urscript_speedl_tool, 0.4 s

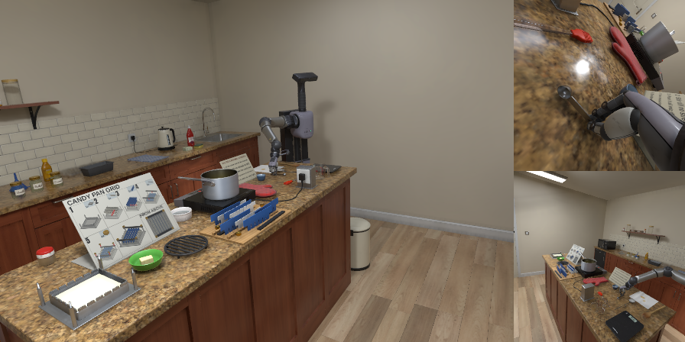R 77 644 2321, 5 99 9, -46 11 -88, 0, tips 13 33 104, 20 42 105, 6 42 105, -8 34 49. Base. Camera 657, -2 26 97, 100 8 0

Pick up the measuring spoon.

speedl(in_tool([0.001, -0.004, -0.046, 0.00, 0.00, 0.00]), a=5)
rq_move(255)
set_thumb([0.000, 0.000, 0.000])
set_index([0.000, 0.000, 0.000])
set_middle([0.000, 0.000, 0.000])
set_ring([0.000, 0.002, -0.003])
set_base([0.000, 0.000, 0.000])
